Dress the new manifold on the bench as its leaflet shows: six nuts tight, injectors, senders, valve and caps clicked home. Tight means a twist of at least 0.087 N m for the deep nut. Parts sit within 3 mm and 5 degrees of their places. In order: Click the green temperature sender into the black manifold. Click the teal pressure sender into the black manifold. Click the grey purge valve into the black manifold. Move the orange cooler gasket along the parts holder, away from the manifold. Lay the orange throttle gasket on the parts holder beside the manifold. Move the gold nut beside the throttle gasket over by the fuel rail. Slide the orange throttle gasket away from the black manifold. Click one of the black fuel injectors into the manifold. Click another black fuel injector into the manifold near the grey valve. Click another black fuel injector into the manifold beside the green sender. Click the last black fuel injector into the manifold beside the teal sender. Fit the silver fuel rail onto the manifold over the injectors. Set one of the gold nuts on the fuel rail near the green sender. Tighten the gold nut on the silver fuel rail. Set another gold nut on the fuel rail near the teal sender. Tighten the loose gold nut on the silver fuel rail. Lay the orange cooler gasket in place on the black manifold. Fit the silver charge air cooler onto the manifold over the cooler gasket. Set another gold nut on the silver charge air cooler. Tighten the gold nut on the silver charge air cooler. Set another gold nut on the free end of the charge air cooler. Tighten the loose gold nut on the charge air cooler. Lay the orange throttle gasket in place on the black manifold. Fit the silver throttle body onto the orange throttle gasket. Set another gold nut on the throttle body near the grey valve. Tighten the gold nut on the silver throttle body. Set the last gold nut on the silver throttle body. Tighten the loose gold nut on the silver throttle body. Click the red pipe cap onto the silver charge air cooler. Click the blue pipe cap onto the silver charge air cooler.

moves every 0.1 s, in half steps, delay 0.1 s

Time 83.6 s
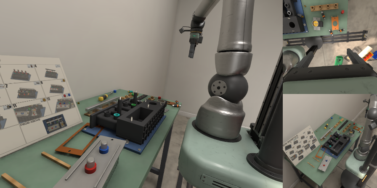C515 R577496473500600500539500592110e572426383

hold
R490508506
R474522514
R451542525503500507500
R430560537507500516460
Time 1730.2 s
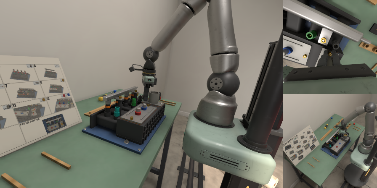C515 R512558426500600500486500599014e567429411

hold
hold
hold
hold
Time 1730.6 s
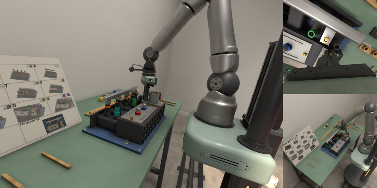C515 R512558426500600500483500599009e567429411

hold
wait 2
R500500502500538500500
R500500502500572500500
R500500502500554500500
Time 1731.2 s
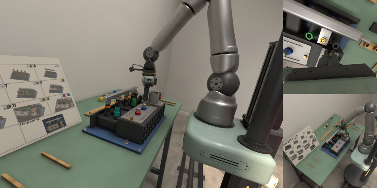C515 R512558426501600500501500600010e567429411

R500500500500520500500
hold
hold
R500500502500540500500
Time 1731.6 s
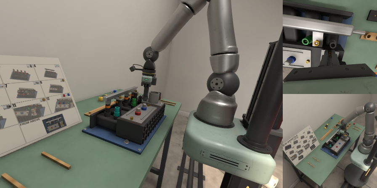C515 R512558426500600500517500598010e566429410

R501500502500572500500
R500500502500552500500
hold
R500500500
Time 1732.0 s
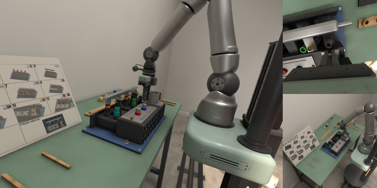C515 R512558426500600499550500586010e566429409

hold
R500500500502506500500
R500500500500538500500
R501500502500566500500
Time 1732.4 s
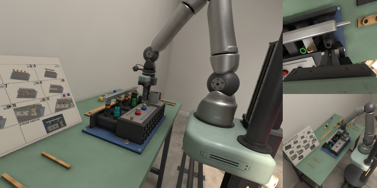C515 R512558426500600500555500583010e566429408

R501500502500550500500
hold
R500500500
hold
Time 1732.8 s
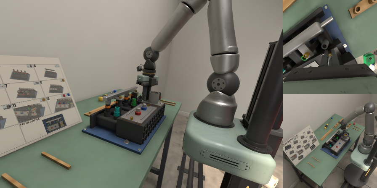C515 R512558426500600500576500565009e565428408

R500500500500502500510
R500500500500502500505
R500500500500494500500
R500500500500462500500
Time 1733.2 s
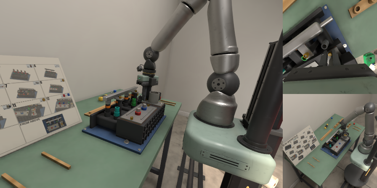C515 R512558426500600500577500564014e565428408

R499500498500426500500e505500514
R499500498500410500500
R500500498500408500500
R499500498500408500500
